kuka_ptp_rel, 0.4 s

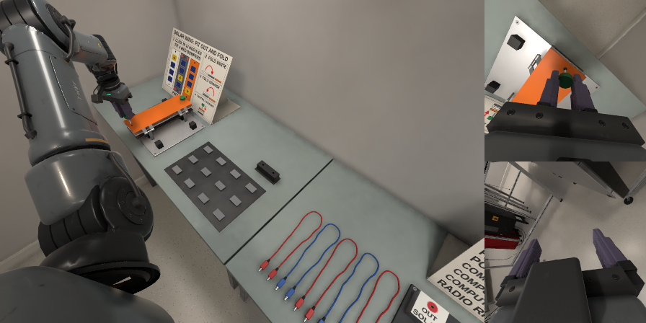R joints -55 56 -92 135 -72 -93 13, -416 -257 949, -78 -20 -59, 15 86 -49, 94. L joints 22 121 -101 66 -22 51 121, -36 853 911, 0 -1 -100, -81 58 -1, 24. Torso joints 335. Base. Head 72 52. Camera 184 72 1462, 20 59 -78, 95 -32 0

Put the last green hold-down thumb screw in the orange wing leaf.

L: PTP_REL {A1 0.91, A2 -0.92, A3 -0.78, A4 -0.27, A5 0.15, A6 -0.77, A7 0.06}
L: GRIP(13.4)
